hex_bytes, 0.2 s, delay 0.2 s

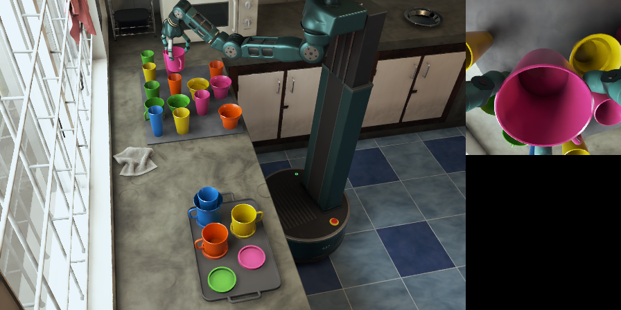R -251 1122 1848, 0 100 0, 77 0 -63, 82, tips 0 -49 152, 43 25 152, -43 25 152. Base. Camera 1375, 1 69 72, 100 -1 0

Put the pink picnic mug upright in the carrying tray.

7F68017FA8008008008B380080080080080080080080080080080096E
